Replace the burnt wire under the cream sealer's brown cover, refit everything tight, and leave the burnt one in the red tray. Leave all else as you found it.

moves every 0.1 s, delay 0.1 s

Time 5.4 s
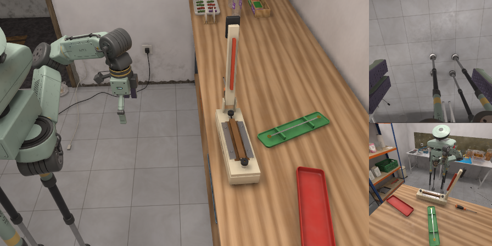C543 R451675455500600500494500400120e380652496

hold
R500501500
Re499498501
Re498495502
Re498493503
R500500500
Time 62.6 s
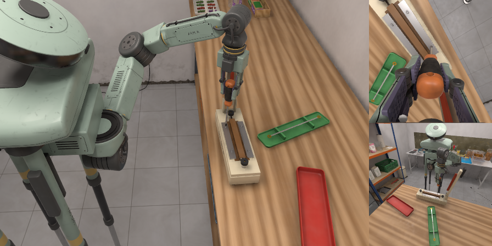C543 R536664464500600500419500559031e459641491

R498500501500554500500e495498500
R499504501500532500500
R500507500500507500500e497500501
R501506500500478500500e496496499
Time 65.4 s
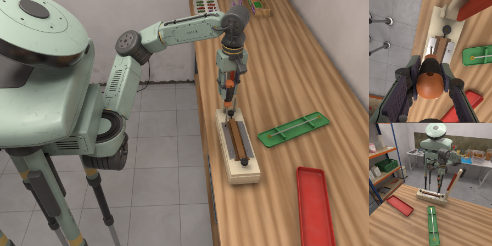C543 R535665466499600499595501530031e457640491

R502497501501545499500e504504501
R502499501501554500500e503499499
R502499500500555500500e503500500
R502500500500556500500e502499499
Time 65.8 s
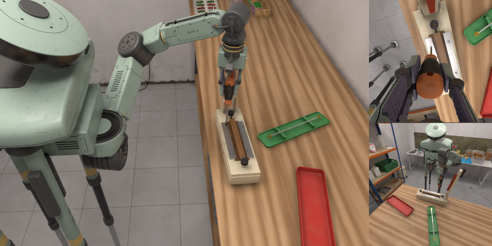C543 R536663466500600500594500465031e458641491

R502500499500556500500e503501500
R502500498500557500500e502499499
R502500498500556500500e502499499
R501500498500556500500e502500499
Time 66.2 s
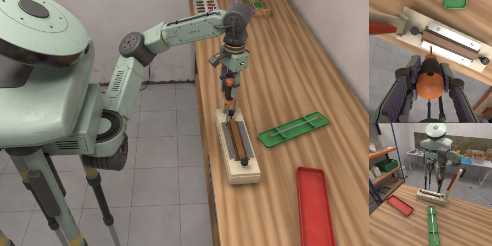C543 R537664466500600500536500407031e459641491

R501499498500556500500e501498499
R501499498500557500500e502501500
R500500498500557500500e500499500
R499500498500556500500e500501500
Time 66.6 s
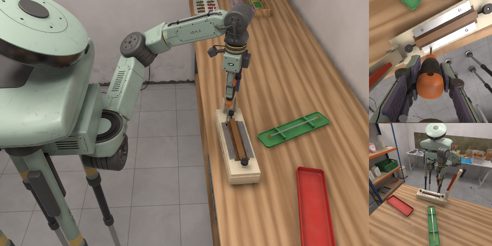C543 R538663465500600500452500412031e460641491

R499499498500556499500e499499500
R499500498500557499500e498500500
R498500498500557500500e499501501
R497500499500556500500e498499500
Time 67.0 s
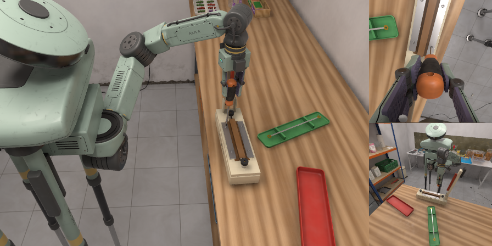C543 R537664464500600500402500478031e460641491

R498500500500557500500e497498500
R497500500500556500500e498499500
R498499500500556500500e498499500
R498499501500556500500e499503501
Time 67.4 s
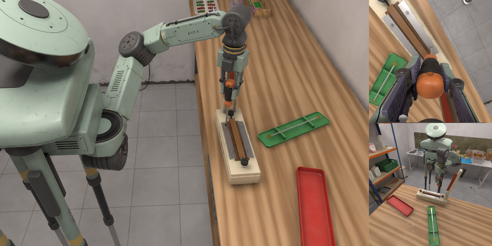C543 R536663464500600500426500568031e459641491

R498500501500552500500e497499500
R499500500500533500500e495496499
hold
R500500500
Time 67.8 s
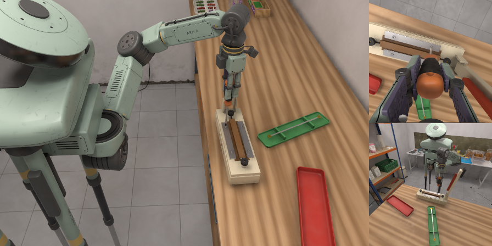C543 R535663464500600500469500595031e458640491

R500500501500500500500
hold
hold
R500505500
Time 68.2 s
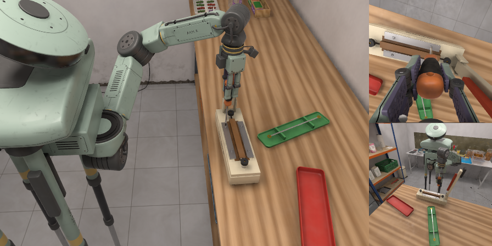C543 R535663464500600500469500595031e458640491

R500508499500496500500
R501506499500476500500
R502502499500455500500e497494498
R502502499500445500500e498497499
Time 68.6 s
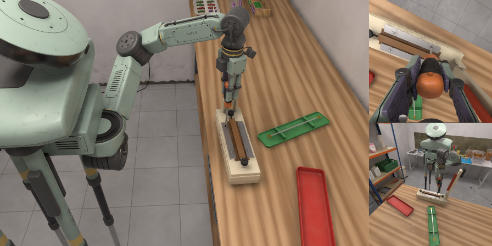C543 R535665464500600500446500584031e457640491

R503502499500444500500e502501500
R503502500500443500500e503503501
R503502500500444500500e502502500
R503502501499443500500e501501500
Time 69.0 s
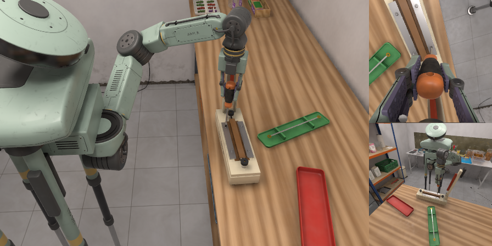C543 R536665464500600500401500517031e458639491

R502502501499442500500e500500500
R502502502500442500500e500501501
R502502502500444500500e500502501
R501502502500443500500e500502501
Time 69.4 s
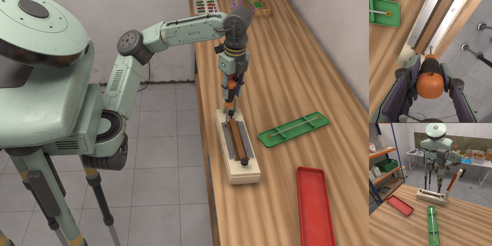C543 R537665464500600500423500436031e458639490

R501502502500442499500e499501501
R500502502500444499500e498501501
R500502502500443500500e498502501
R500502502500443500500e498502501
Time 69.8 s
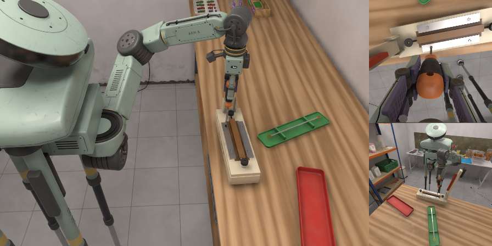C543 R537665465500600500499500400031e458639491

R499502502500443499500e498501501
R499502502500443499500e496502502
R499502501500443499500e497502502
R498502501500442499500e498503502
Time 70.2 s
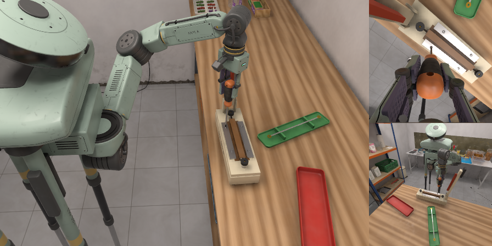C543 R536665466499600500575500434031e457639491

R498502500500443499500e497503502
R498502500500443500500e497502501
R499501499500448500500e499502501
R500498500500466500500
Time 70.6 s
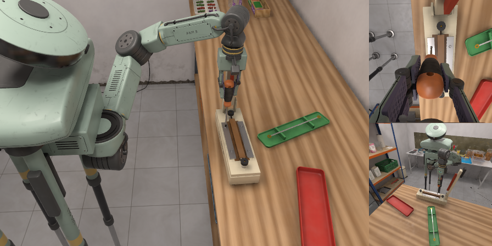C543 R535665466500600500599500512031e457640491

R500494500500492500500
R501494500500522499500e503502500
R502497501500545499500e505506502
R502499501500554500500e505504501
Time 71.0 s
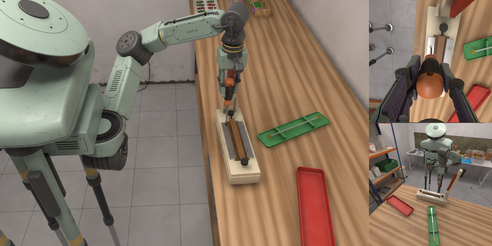C543 R536663466500600500600500507031e457640491

R502499500501556500500e502499499
R502499500501556500500e503501500
R503500500500556500500e502499499
R503500499500556500500e503501500
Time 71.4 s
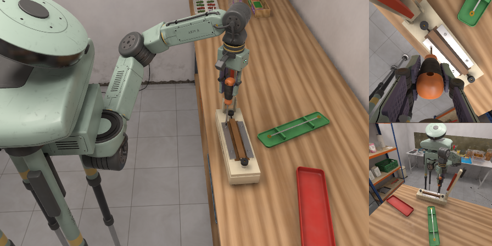C543 R537663466500600500571500430031e459641491

R502500498500557500500e501499499
R501500497500557500500e501498499
R500500498500557500500e501500500
R500500498500557500500e500498499
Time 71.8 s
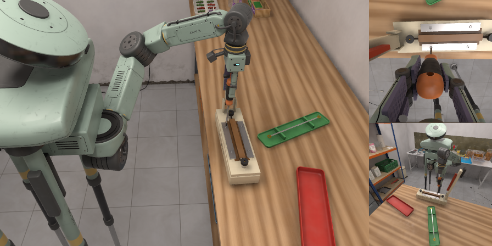C543 R537663465500600500483500401031e460641491

R500500498500556500500e502501500
R499499498500556500500e500500500
R499500498500557500500e500500500
R499500498500556500500e499500500
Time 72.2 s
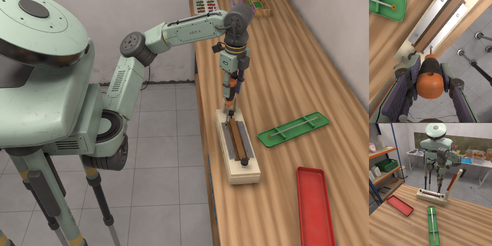C543 R537663464500600500421500439031e460641491

R498499498500557500500e498499500
R498499499500558500500e499502501
R497500499500557500500e497501501
R498500500500556500500e496498500
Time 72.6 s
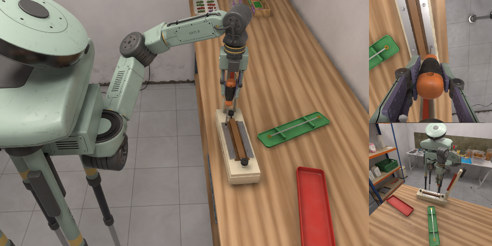C543 R536663464500600500402500521031e460641491

R498500500500557500500e497500501
R498500501500557500500e497499500
R498501501500553500500e498502501
R499504501500532500500
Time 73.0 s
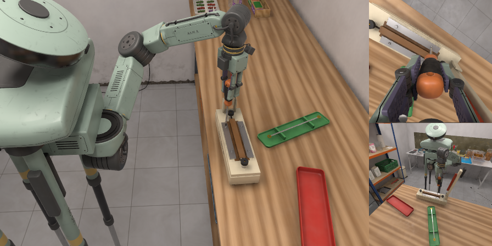C543 R535664464500600500459500591031e459641491

R500507500500508500500
R501506499500478500500e494495499
R501502499500455500500e493488496
R502502499500445500500e496492497
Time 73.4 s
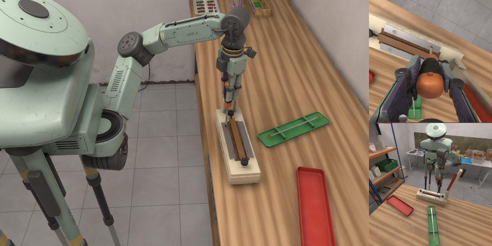C543 R535665464500600500446500584031e458641492

R503502499499444500500e502499499
R503502500499444500500e503503501
R503502500499442500500e502502500
R503502501499442500500e501501500
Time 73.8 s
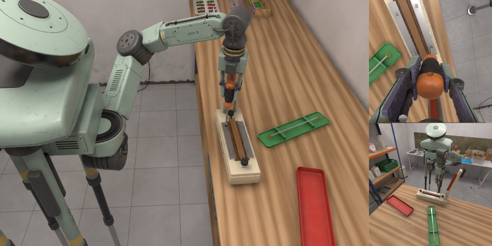C543 R536665464500600500401500515031e458639491

R502502501500444500500e500502501
R502502501500444500500e500502501
R502502502500444499500e500502501
R501502502500444499500e499502501
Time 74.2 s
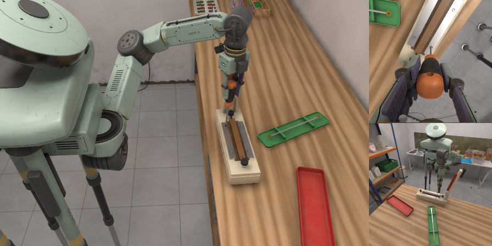C543 R537665464500600500423500436031e458639490

R501502502500442499500e498501501
R501502502500443499500e498500501
R500502503499442499500e498501501
R500502503499442499500e497502502
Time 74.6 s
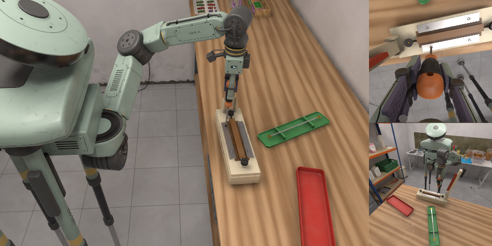C543 R537665465499600500499500400031e458639490

R499502502500444499500e497502502
R499502501500442500500e497501501
R499502501500442499500e497502501
R498502501500444499500e498504502
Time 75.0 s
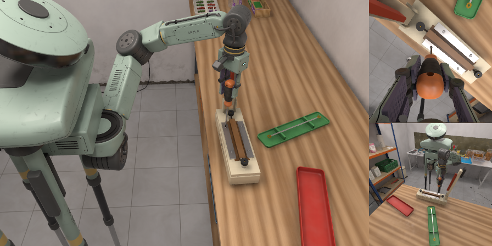C543 R536665466499600500575500434031e457639491

R498502500500444499500e499503502
R498502500500443500500e498502502
R499502499500446500500e498501501
R499502500500467500500e499503501
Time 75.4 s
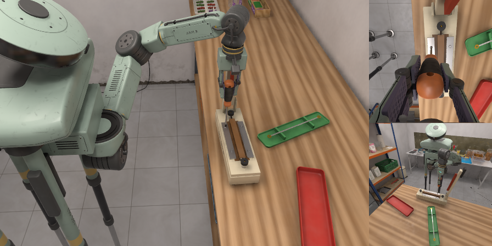C543 R535665466500600500598500522031e457640491

R500502500
hold
hold
R500498500
R501494500500504500500
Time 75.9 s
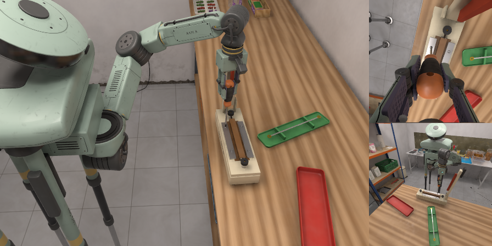C543 R535665466500600500595500531031e457640491

R501494501500524500500e505504501
R502497501500545499500e504502501
R502499501500553499500e502500500
R502499501501557500500e503500499
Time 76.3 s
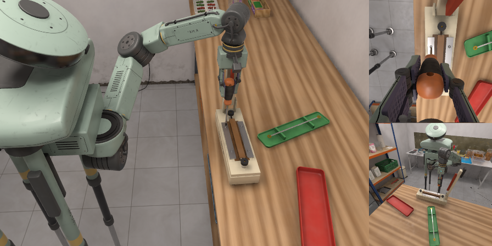C543 R536663466500600499600500497031e458641491

R503500500501556500500e502497498
R503500499500556500500e504501500
R502499498500556500500e502500500
R502500498500556500500e502500499
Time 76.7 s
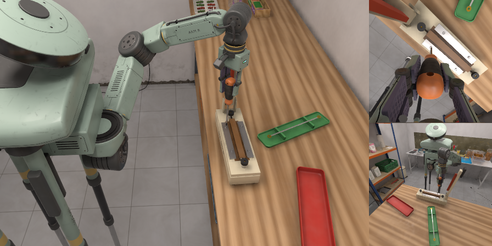C543 R537663466500600500563500422031e459641491

R501500498500556500500e501500499
R501500498500557500500e500499499
R500499498500555500500e501500500
R500500497500556500500e500499500
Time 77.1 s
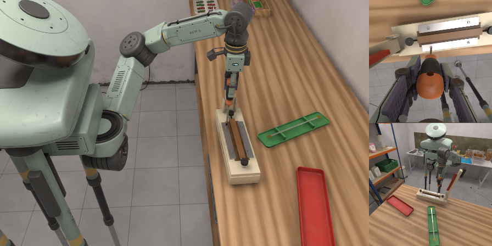C543 R538663465500600500483500402031e460641491

R499500497500557500500e501502501
R499500498500556500500e499500500
R499500499500556500500e498499500
R498499499500557500500e499501501
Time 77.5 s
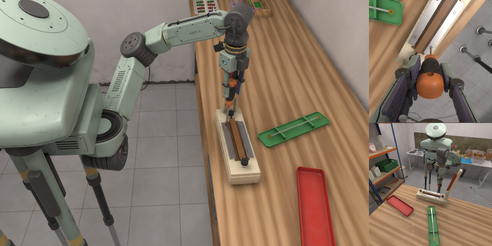C543 R537663464500600500415500448031e460641491

R497499499500556500500e497501501
R497500499500556500500e497499500
R498500500500556500500e497499500
R498500500500558500500e497499500
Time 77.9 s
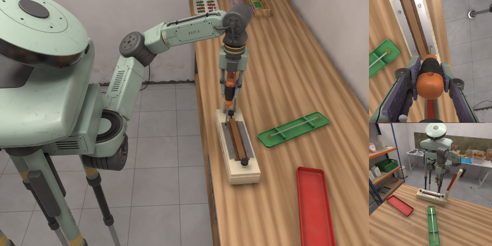C543 R536663464500600500405500530031e459641491

R498500501500556500500e499502501
R498500501500553500500e496499500
R499504500500533500500e495498500
R499508500500507500500e495499501
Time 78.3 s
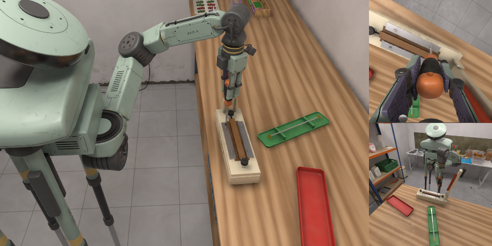C543 R535663464500600500460500592031e458641491

R501506500500478500500e496497500
R502502499499455500500e498496499
R502502499500445500500e501499499
R503502499500442500500e502502500
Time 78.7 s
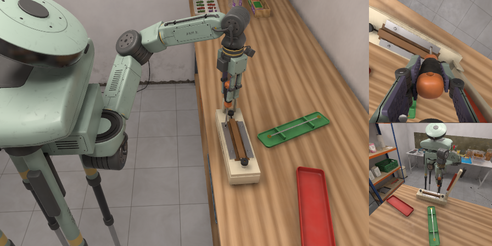C543 R536665464500600500439500579031e457639491

R503502500499444500500e504502500
R503502500499443500500e502501500
R503502501500443500500e501501500
R503502501500443500500e501501500
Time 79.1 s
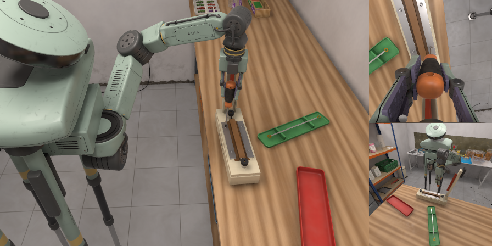C543 R537665464500600500400500494031e458639490

R502502502500443499500e500502501
R502502502500442499500e499502501
R502502502500442499500e499501501
R501502502500442500500e499501501
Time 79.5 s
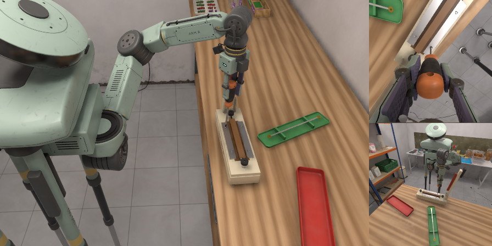C543 R537665465499600500438500421031e458639490

R500502503500442499500e498501501
R500502503500443499500e498501501
R500502502500443500500e498502501
R499502502500442500500e498502502
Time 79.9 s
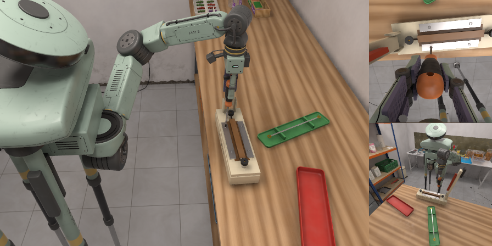C543 R537665465500600500509500400031e458639490

R499502502500442499500e497503502
R498502502500442499500e497503502
R498502501500442500500e497503502
R498502500500443500500e497502502
